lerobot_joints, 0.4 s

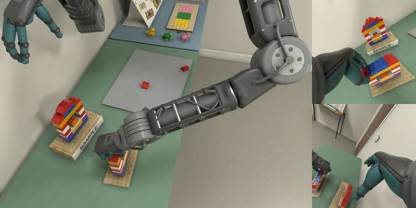R joints 5 -7 -31 142 -24 -115 14, 380 -85 475, 0 0 -100, 100 0 0, 96, tips 15 -12 123, 21 106 124, 4 106 125, -13 107 122. L joints 34 43 -74 93 68 -35 -30, 426 106 147, -1 0 -100, -35 94 0, 32, tips 15 -22 124, 24 -68 126, 8 -69 125, -10 -43 56. Torso joints 625. Base. Camera 653 391 800, -56 -31 -77, -47 88 0
{"right_j1.pos": 5.0, "right_j2.pos": -7.0, "right_j3.pos": -31.3, "right_j4.pos": 142.0, "right_j5.pos": -23.6, "right_j6.pos": -114.7, "right_j7.pos": 14.1, "right_grip.pos": 100, "right_thumb_x.pos": 14.9, "right_thumb_y.pos": -12.0, "right_thumb_z.pos": 123.1, "right_index_x.pos": 21.1, "right_index_y.pos": 105.6, "right_index_z.pos": 124.2, "right_middle_x.pos": 3.9, "right_middle_y.pos": 106.3, "right_middle_z.pos": 125.3, "right_ring_x.pos": -12.6, "right_ring_y.pos": 106.7, "right_ring_z.pos": 121.6, "left_j1.pos": 33.8, "left_j2.pos": 42.9, "left_j3.pos": -73.8, "left_j4.pos": 92.6, "left_j5.pos": 67.5, "left_j6.pos": -35.2, "left_j7.pos": -30.3, "left_grip.pos": 33, "left_thumb_x.pos": 15.0, "left_thumb_y.pos": -21.8, "left_thumb_z.pos": 124.3, "left_index_x.pos": 24.5, "left_index_y.pos": -68.5, "left_index_z.pos": 125.8, "left_middle_x.pos": 7.6, "left_middle_y.pos": -69.2, "left_middle_z.pos": 125.1, "left_ring_x.pos": -9.8, "left_ring_y.pos": -42.6, "left_ring_z.pos": 55.9, "t1.pos": 624.6, "forward.pos": 0.0, "left.pos": 0.0, "turn_left.pos": 0.0}

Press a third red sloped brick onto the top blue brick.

{"right_j1.pos": 5.0, "right_j2.pos": -7.0, "right_j3.pos": -31.3, "right_j4.pos": 142.1, "right_j5.pos": -23.6, "right_j6.pos": -114.7, "right_j7.pos": 14.1, "right_grip.pos": 100, "right_thumb_x.pos": 14.9, "right_thumb_y.pos": -12.0, "right_thumb_z.pos": 123.1, "right_index_x.pos": 21.1, "right_index_y.pos": 105.6, "right_index_z.pos": 124.3, "right_middle_x.pos": 3.9, "right_middle_y.pos": 106.3, "right_middle_z.pos": 125.3, "right_ring_x.pos": -12.6, "right_ring_y.pos": 106.7, "right_ring_z.pos": 121.6, "left_j1.pos": 31.3, "left_j2.pos": 49.8, "left_j3.pos": -72.5, "left_j4.pos": 104.8, "left_j5.pos": 60.2, "left_j6.pos": -36.7, "left_j7.pos": -20.6, "left_grip.pos": 42, "left_thumb_x.pos": 14.9, "left_thumb_y.pos": -18.9, "left_thumb_z.pos": 124.4, "left_index_x.pos": 23.5, "left_index_y.pos": -74.0, "left_index_z.pos": 125.8, "left_middle_x.pos": 6.5, "left_middle_y.pos": -74.2, "left_middle_z.pos": 125.1, "left_ring_x.pos": -9.8, "left_ring_y.pos": -39.9, "left_ring_z.pos": 64.5, "t1.pos": 624.9, "forward.pos": 0.1, "left.pos": 0.0, "turn_left.pos": 0.0}
